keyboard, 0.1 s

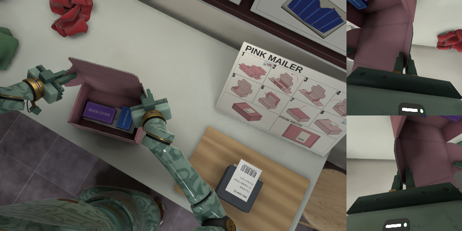R -100 952 309, -23 57 79, -96 -2 -26, 9. L -341 951 377, 58 58 57, -69 -2 72, 8. Base. Camera 1135, -1 97 24, 100 1 0

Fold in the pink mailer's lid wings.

R> a2 e4 L> d2 r1 s1 q4
